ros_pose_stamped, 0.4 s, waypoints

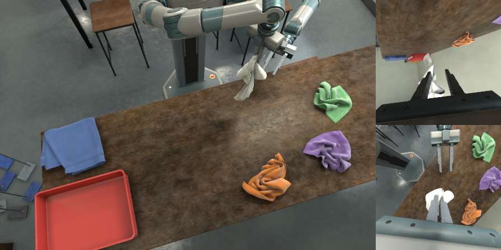R 578 126 412, -2 4 -100, 87 49 1, 5. L 543 240 238, 66 -73 -21, 74 67 0, 44. Base. Camera 1141 -300 1238, -40 7 -91, 27 96 -4
right_pose: {position: {x: 0.5780, y: 0.1256, z: 0.4123}, orientation: {x: -0.505, y: -0.863, z: -0.013, w: 0.017}}
right_gripper: {position: 0.0050}
left_pose: {position: {x: 0.5429, y: 0.2401, z: 0.2377}, orientation: {x: 0.314, y: 0.711, z: -0.257, w: 0.575}}
left_gripper: {position: 0.0440}
base: {forward: 0.0000, left: 0.0000, turn_left: 0.000}

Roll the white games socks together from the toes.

right_pose: {position: {x: 0.5753, y: 0.1221, z: 0.4127}, orientation: {x: -0.384, y: -0.923, z: -0.011, w: 0.014}}
right_gripper: {position: 0.0043}
left_pose: {position: {x: 0.5434, y: 0.2394, z: 0.2377}, orientation: {x: 0.315, y: 0.711, z: -0.256, w: 0.574}}
left_gripper: {position: 0.0516}
base: {forward: -0.0001, left: 0.0000, turn_left: 0.000}
